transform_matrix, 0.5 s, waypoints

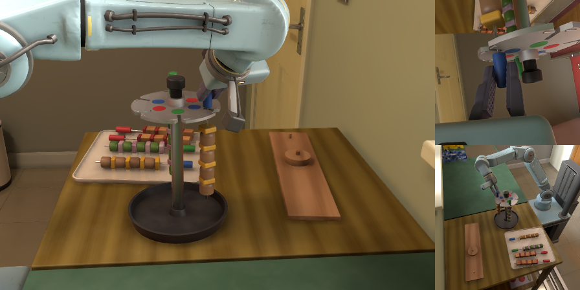R 539 132 261, -28 65 -71, -92 -39 1, 14. Base. Camera 473 -604 510, 11 90 -42, 99 -11 2
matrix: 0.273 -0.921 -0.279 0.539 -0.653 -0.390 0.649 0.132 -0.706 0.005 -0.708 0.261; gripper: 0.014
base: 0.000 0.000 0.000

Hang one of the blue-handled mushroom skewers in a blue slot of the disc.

matrix: 0.273 -0.921 -0.279 0.538 -0.653 -0.390 0.649 0.133 -0.706 0.005 -0.708 0.256; gripper: 0.029
